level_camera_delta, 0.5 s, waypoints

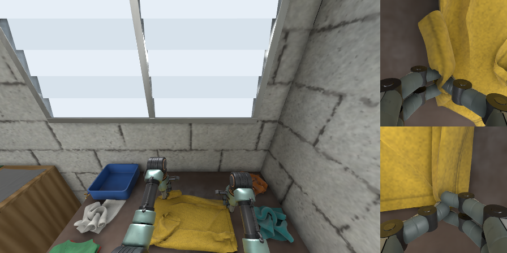R 194 672 392, -5 98 17, 0 -17 99, 0, tips 0 -2 141, 12 5 144, -12 5 144. L -124 651 439, 10 99 8, 1 8 -100, 0, tips 0 5 141, 12 -7 144, -12 -8 145. Base. Head 0 28. Camera 712, 0 47 88, 100 0 0

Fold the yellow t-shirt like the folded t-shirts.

R500499537500500500500t500520487i500481490m500481490 L500500500499500501500t500480487i500519490m500520490 B466499500 E500501
